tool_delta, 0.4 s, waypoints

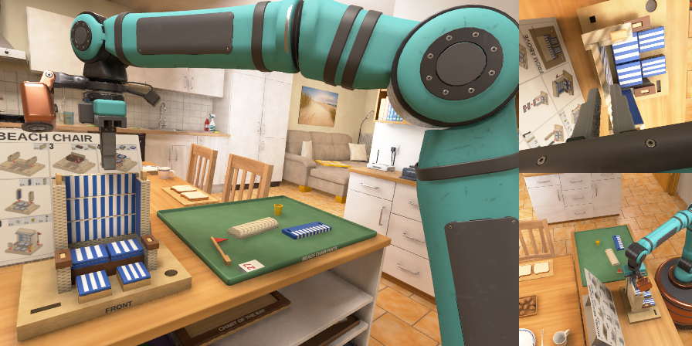R -292 108 547, 2 100 2, 61 0 -79, 14. Base. Camera 1136, 2 18 98, 100 -9 0

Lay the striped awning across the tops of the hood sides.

R579510484
